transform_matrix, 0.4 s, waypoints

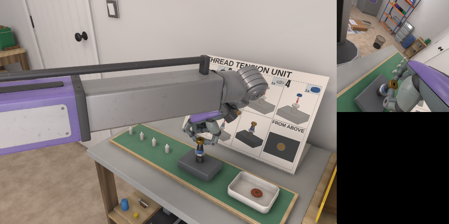R 697 -135 102, 0 0 -100, -33 94 0, 3, tips 18 30 104, 18 64 105, 7 32 70, -8 29 64, -17 31 56. Base. Camera 239 -523 531, 58 66 -48, 74 -67 -3
matrix: -0.944 -0.330 0.000 0.697 -0.330 0.944 -0.002 -0.135 0.001 -0.002 -1.000 0.102; gripper: 0.003; thumb: 0.018 0.030 0.104; index: 0.018 0.064 0.105; middle: 0.007 0.032 0.070; ring: -0.008 0.029 0.064; little: -0.017 0.031 0.056
base: 0.000 0.000 0.000

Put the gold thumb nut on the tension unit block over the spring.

matrix: -0.780 0.626 0.000 0.695 0.626 0.780 -0.006 -0.138 -0.004 -0.005 -1.000 0.102; gripper: 0.000; thumb: 0.018 0.035 0.102; index: 0.019 0.057 0.102; ring: -0.008 0.029 0.063; little: -0.017 0.031 0.057
